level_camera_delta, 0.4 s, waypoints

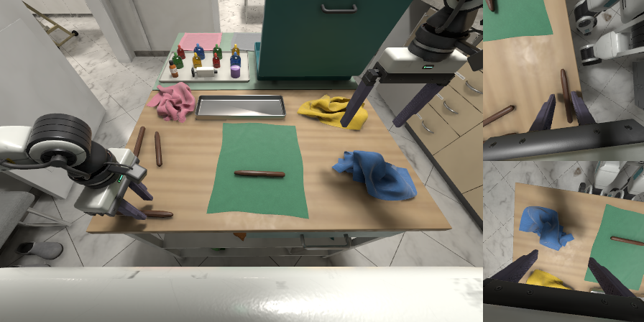R 337 320 349, 0 100 0, -100 0 0, 128. L -257 454 172, 0 100 0, -5 0 -100, 41. Base. Head 0 55. Camera 1316, 0 82 57, 100 0 0

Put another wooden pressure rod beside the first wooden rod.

R500500500 L490524496500500500500 B500500500
